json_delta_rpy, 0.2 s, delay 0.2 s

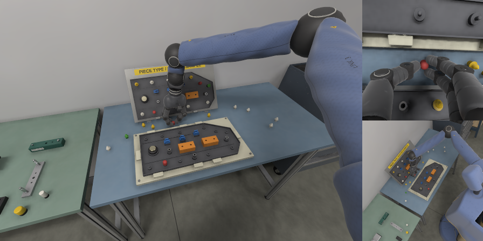R 764 18 7, -2 7 -100, -22 97 7, 9, tips 0 -16 176, 15 16 178, -15 14 178. Head -2 43. Camera 140 -6 595, 73 -2 -68, -3 -100 0

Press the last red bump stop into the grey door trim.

{"arm": {"position": {"x": 0.3, "y": 0.1, "z": 2.6}, "grip": 0.00, "thumb": {"thumb_x": 0.0, "thumb_y": 2.4, "thumb_z": -1.9}, "index": {"index_x": 0.0, "index_y": -0.6, "index_z": -1.4}, "middle": {"middle_x": 0.0, "middle_y": -0.5, "middle_z": -1.4}}}
